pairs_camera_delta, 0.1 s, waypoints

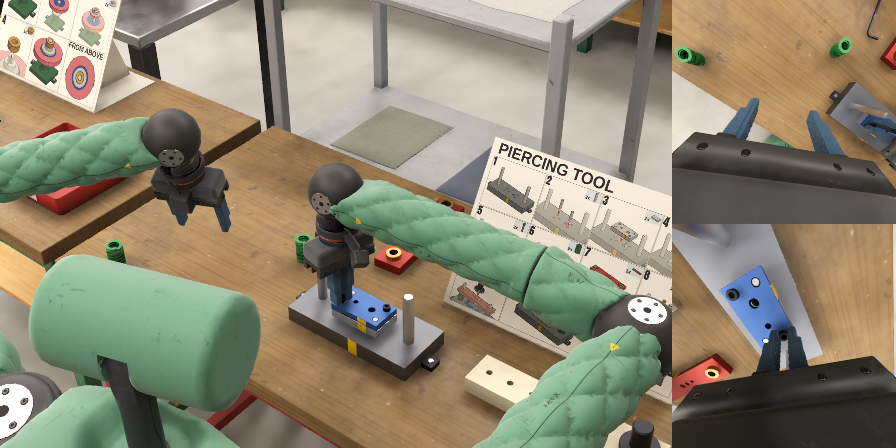R 9 117 1660, 4 81 59, -80 38 -47, 12. L -222 -6 1666, 12 60 79, 96 14 -25, 68. Camera 1149, -4 -81 -59

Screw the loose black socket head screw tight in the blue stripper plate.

R: position x=+0 y=+0 z=+0 rotation rx=+1.5 ry=+19.6 rz=+13.8 grip=-12 | L: position x=+0 y=+0 z=+1 rotation rx=-0.1 ry=+0.2 rz=+0.2
